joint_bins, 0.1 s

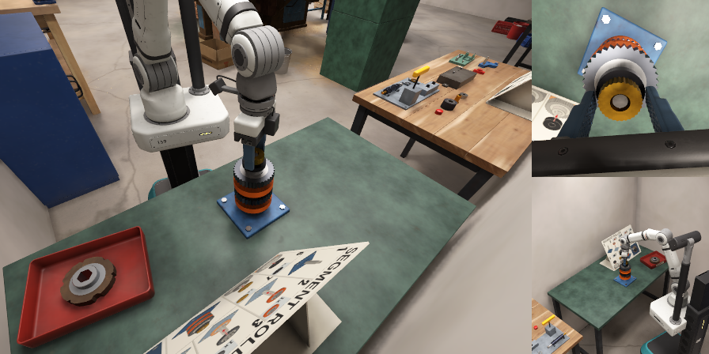R joints -18 21 99 0 60 -29, 554 161 195, 0 0 -100, -73 68 0, 55. Torso joints 441. Camera 955 -1 569, -63 30 -71, 38 92 5

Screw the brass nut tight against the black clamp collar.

128 128 128 128 128 85 127 128
